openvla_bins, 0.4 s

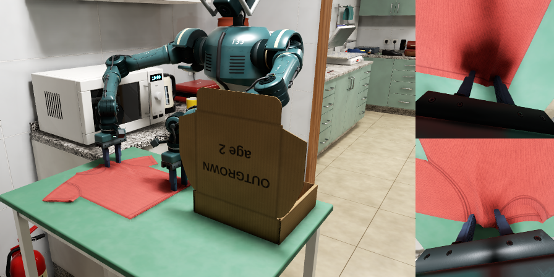R -359 89 1361, 1 95 31, -58 26 -77, 42. L -93 150 1174, 0 95 31, 60 -25 76, 42. Base. Camera 528, 0 -95 -32

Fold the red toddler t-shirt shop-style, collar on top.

129 128 128 129 128 128 74 127 128 128 128 129 127 75 128 128 128
